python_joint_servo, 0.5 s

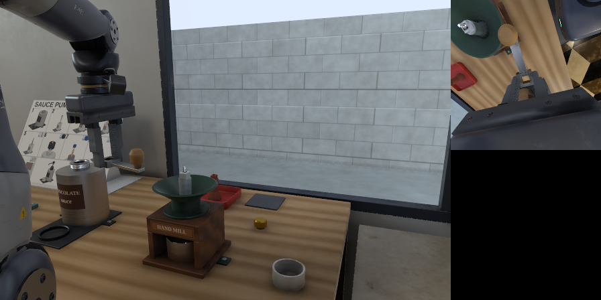R joints -29 7 94 -1 79 -58, 357 163 1001, 1 -1 -100, -100 5 -1, 29. Torso joints 397. Camera -46 -337 1157, 83 50 -23, 51 -86 -2
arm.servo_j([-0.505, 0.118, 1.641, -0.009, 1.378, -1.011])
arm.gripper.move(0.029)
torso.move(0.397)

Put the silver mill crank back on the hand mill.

arm.servo_j([-0.227, 0.142, 1.506, -0.025, 1.493, -1.412])
arm.gripper.move(0.012)
